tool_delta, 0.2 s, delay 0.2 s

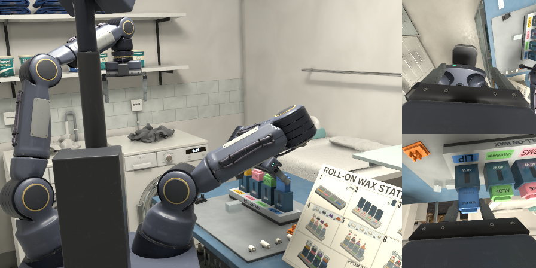R 255 466 1470, 63 71 31, -45 0 90, 47. L -251 165 1451, 0 100 0, 99 0 11, 110. Base. Camera 622, -1 20 98, 100 4 0

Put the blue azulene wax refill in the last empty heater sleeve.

R515499515500500500494 L500500500500500500500 B500500500
